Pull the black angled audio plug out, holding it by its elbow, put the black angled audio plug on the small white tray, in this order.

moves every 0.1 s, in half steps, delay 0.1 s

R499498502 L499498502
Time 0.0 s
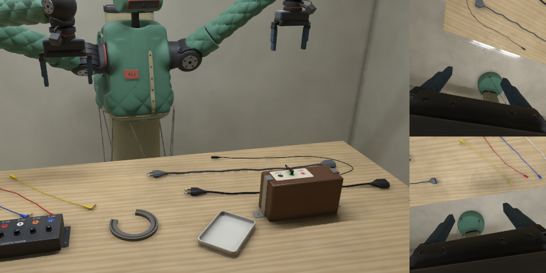C523 R402578526500600500405500469110e295542591 L576562595500600500405500469110e585508722

R507498500498500499500
R521500495494500498500
R537502490490500497500 L498496503
R552506483488502496500
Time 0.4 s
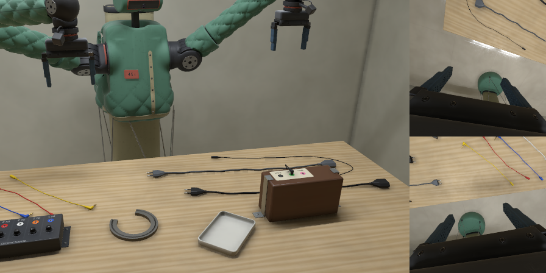C523 R406578525501600497405500469110e297541590 L576562595500600500405500469110e585508722

R568508477488502496500
R583508473485500497495e570486467
R593510470483500496500e579486465
R595508470483502496491e580492464
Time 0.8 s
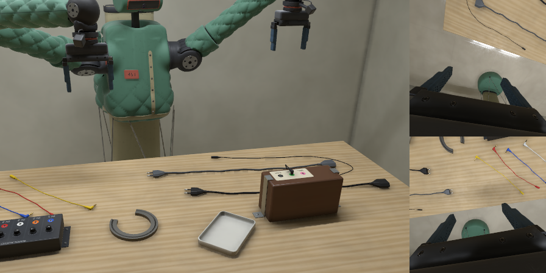C523 R422581519503599487405499470105e307539585 L576562595500600500405500469110e585508722

R598510469483502496500e584496464
R596508468482502494492e585496467
R596510468480502493500e585500470
R595510467480500493491e587502471
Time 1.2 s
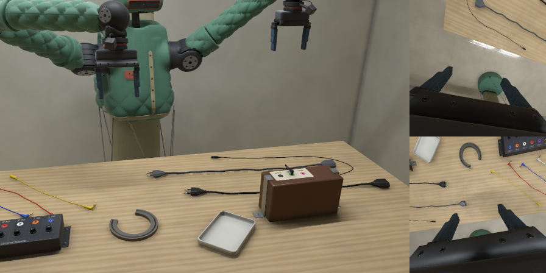C523 R444583512506597475404498471088e323537579 L576562595500600500405500469110e585508723

R595510467480500493500e589504472
R598508466480502493492e592504475
R598508466480502493500e595508477
R598510466480502493491e598510479
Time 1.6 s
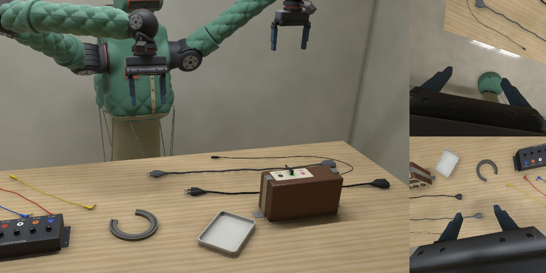C523 R469587504510591461404499472071e346536574 L576562595500600500405500469110e585508723

R596508465479502492500
R599508465477502494492
R598508466479502495500
R596508468480500493491
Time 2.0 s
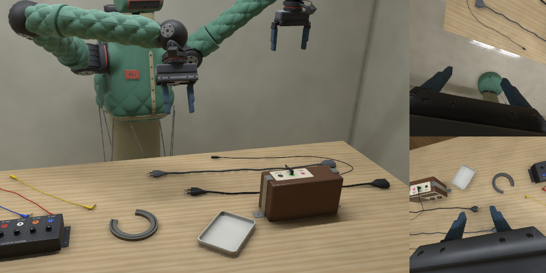C523 R491589496513584448403499474054e365537572 L576562595500600500405500469110e585508723

R596506468480500493500
R595506467482502494491
R596506468482502494500e616528502
R598508466482502494494
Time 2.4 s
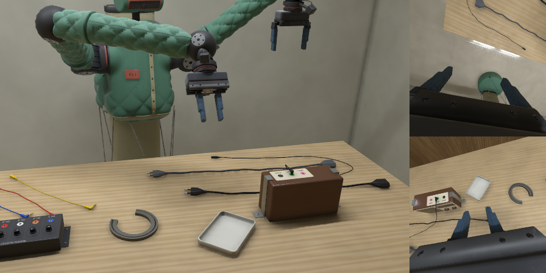C523 R510591490515577439403499475036e380540571 L576562595500600500405500469110e585508723

R596510468483502496500
R595510470483500496500
R594512469485500494500
R594514469486502495500
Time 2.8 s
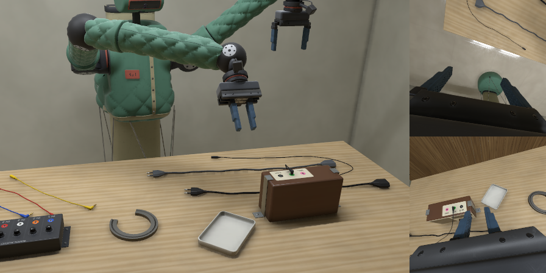C523 R534595482518569429403500476030e409548575 L576562595500600500405500469110e584508723

R589520472490500497500
R579526475491500499500
R567532479
R549534486
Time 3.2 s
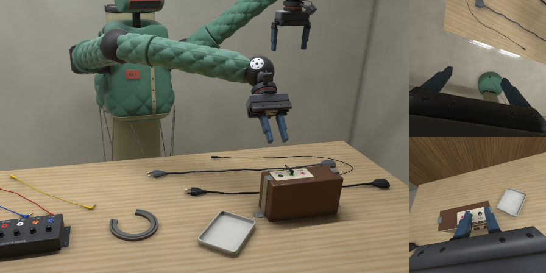C523 R553602476518565426403500476030e433561582 L576562595500600500405500469110e584508723

R530526489
R517518493
R508510499
hold
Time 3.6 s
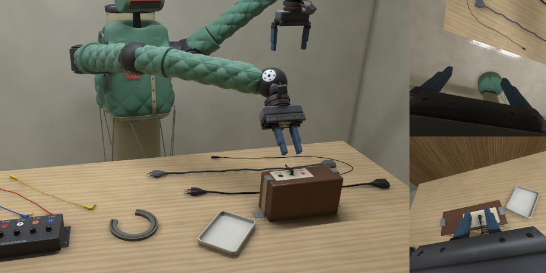C523 R559607474518565426403500476030e443569586 L576562595500600500405500469110e584508723

hold
hold
R493498503
R494506501
R495516497498500499500
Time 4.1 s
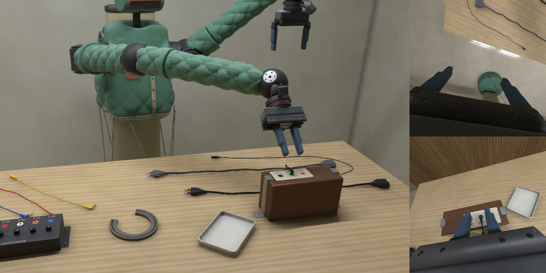C523 R559607474518564426403500476030e443569586 L576562595500600500405500469110e584508723

R496526492497500498500
R496530492
R495530497498500499500
R494526501498500499500
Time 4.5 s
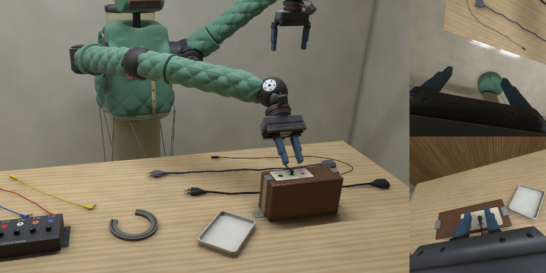C523 R560614471518563425403500476030e444574586 L576562595500600500405500469110e584508723

R494518505
R494508505498500499500
R494502505
hold
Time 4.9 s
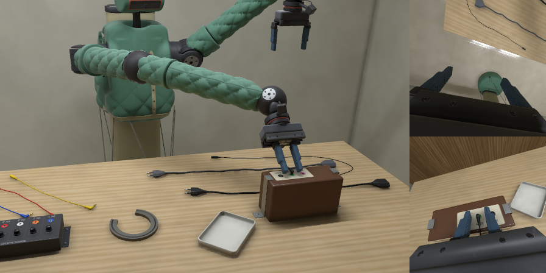C523 R559618471519562424403501477030e444576585 L576562595500600500405500469110e584508723

hold
R494496505500500500470
hold
hold
hold
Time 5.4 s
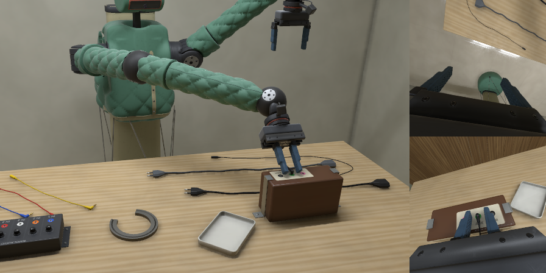C523 R560619471519562424403501476009e444576586 L576562595500600500405500469110e584508723

hold
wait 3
R494490505
R494486505
R492478504
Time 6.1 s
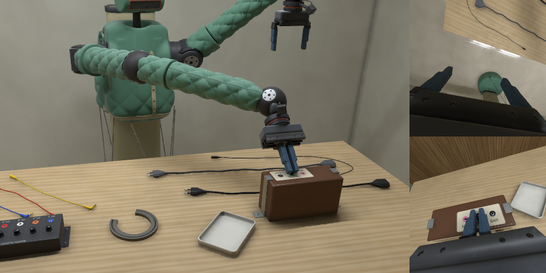C523 R560619471519563424403500476007e444576586 L576562595500600500405500469110e584508723

R492470504
R492462504
R493464507
R495474507
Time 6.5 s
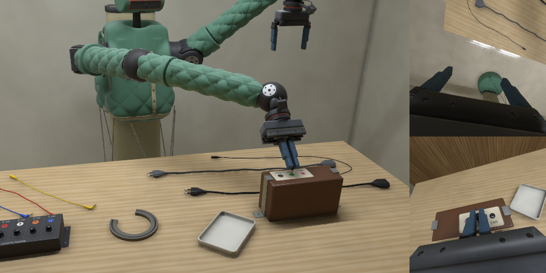C523 R559613471519562424403500477007e444573586 L576562596500600500405500469110e584507723

R495480504
R497486505
hold
hold
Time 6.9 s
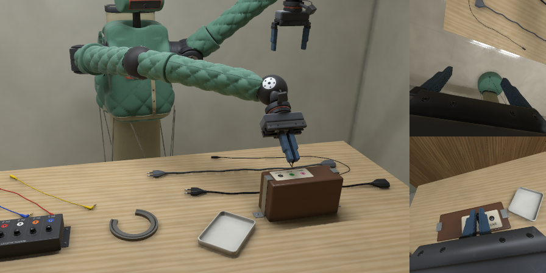C523 R559610471519563424403500477007e444572587 L576562595500600500405500469110e584508723

hold
R480496503
R466496500498504499500
R451494497498506499500
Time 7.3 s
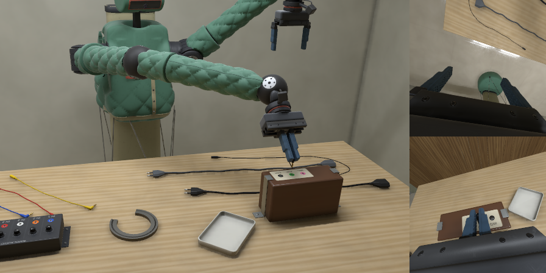C523 R557610471518562424403500477007e440570584 L576562595500600500405500469110e584508723

R444496499500504500500
R428496498500506500500
R417496495500506500500
R409504487500506500500
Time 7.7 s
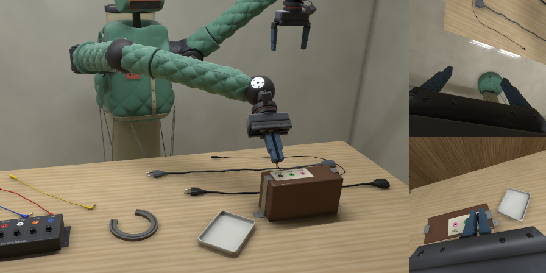C523 R547610470515561423402501481007e429564579 L576562595500600500405500469110e584508723

R405514474500508500500
R413530460499508502500
R433542450500508500500
R448552438498508499500
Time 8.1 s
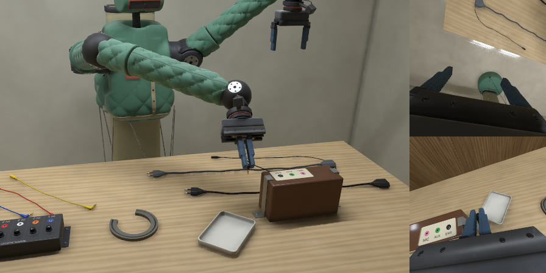C523 R526615463511561421401500487007e412562571 L576562595500600500405500469110e584508723

R459556434497508500500
R467558440497506500500 L499496502
R472556446497506500500
R479552460498506499500
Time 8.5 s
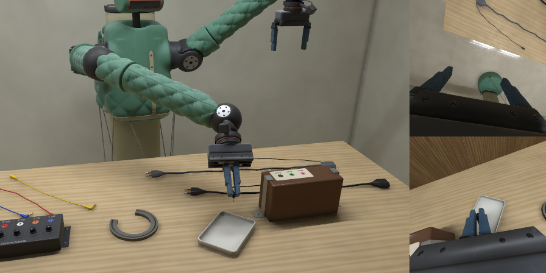C523 R519626450507560421400500491007e415572570 L577562595500600500405500469110e584508723

R485550477498504499500
R488542486 L496496502
R493530495498502499500
R494520501
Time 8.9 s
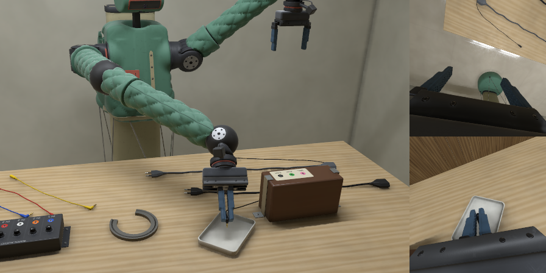C523 R516639442504560420400500495007e420584571 L576562595500600500405500469110e584508723

R496510502
hold
hold
hold
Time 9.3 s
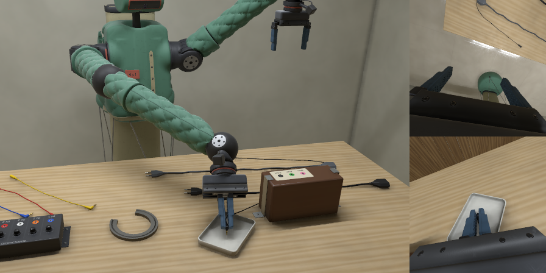C523 R516641442504559420400501495007e421585571 L576562595500600500405500469110e584508723

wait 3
R494494505
R493492507
R494492505
hold
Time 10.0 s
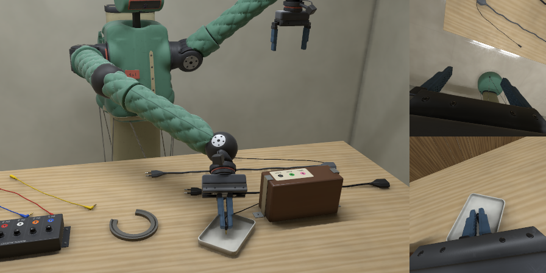C523 R515641442504559420400501495007e420584571 L576562595500600500405500469110e584508723

L498496503
R498496503500500500525
hold
hold
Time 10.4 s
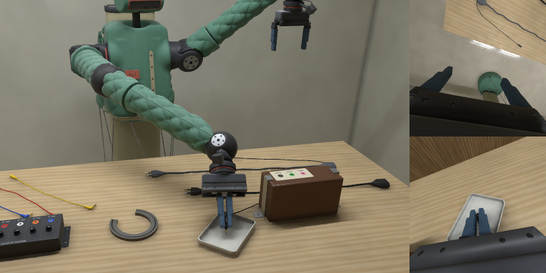C523 R516641442504560420400501495008e420584571 L576562595500600500405500469110e584508723

hold
hold
R496488509
R495478514
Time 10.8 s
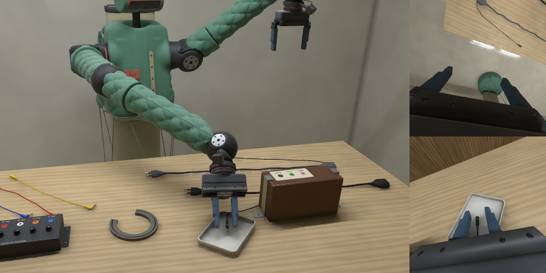C523 R516641442504560420400501495032e419583571 L576562595500600500405500469110e584508723

R496460519
R495446528
R490428535
R487416540
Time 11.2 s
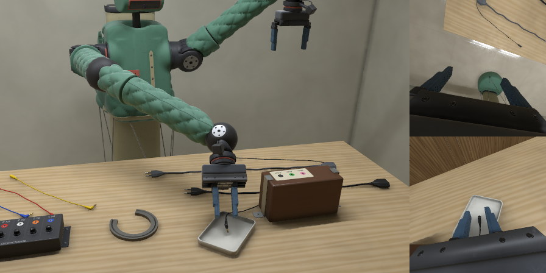C523 R515634446504559420400500495032e415577570 L576562595500600500405500469110e584508723

R487418540e487450505
R487428535e491460506
R490442527
R492458519
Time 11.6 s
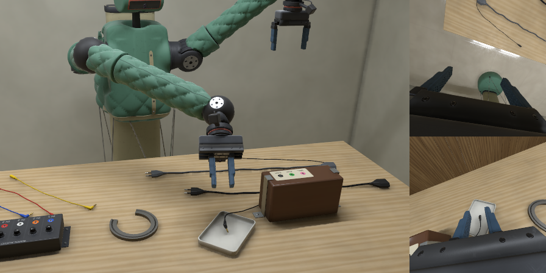C523 R513616455504559419400500495032e406560570 L576562596500600500405500469110e585508723

R495478511
R494488505
hold
hold
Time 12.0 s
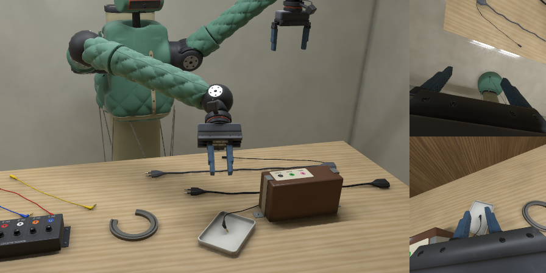C523 R512612456504559420400501495032e404558570 L576562595500600500405500469110e584508723

hold
hold
hold
hold
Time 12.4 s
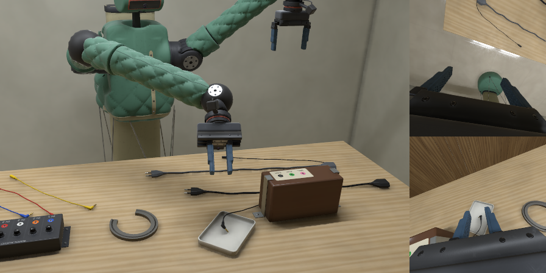C523 R512612456504559420400501495032e404557570 L576562595500600500405500469110e584508723

hold
hold
hold
hold
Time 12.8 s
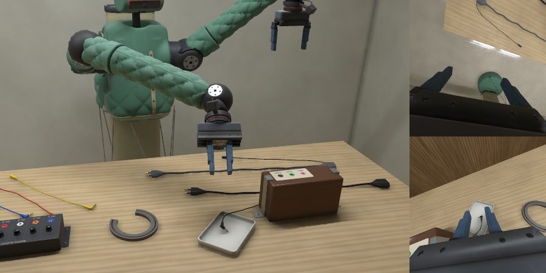C523 R512612456504559420400501495032e404557570 L576562595500600500405500469110e584508723

hold
hold
hold
hold
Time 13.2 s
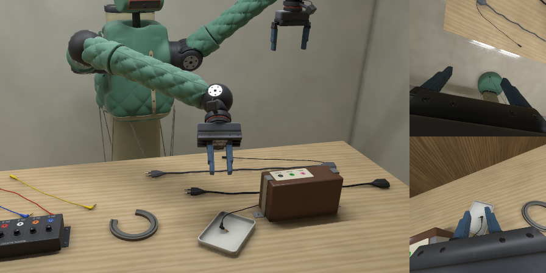C523 R512612456504559420400501495032e404557570 L576562595500600500405500469110e584508723

hold
hold
hold
hold
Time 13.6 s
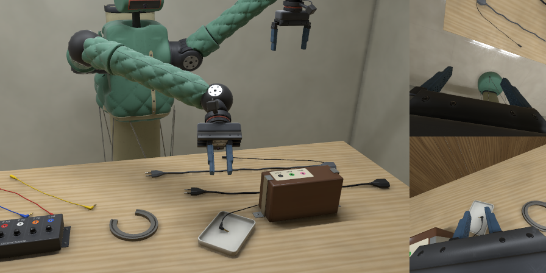C523 R512612456504559420400501495032e404557570 L576562595500600500405500469110e584508723

done
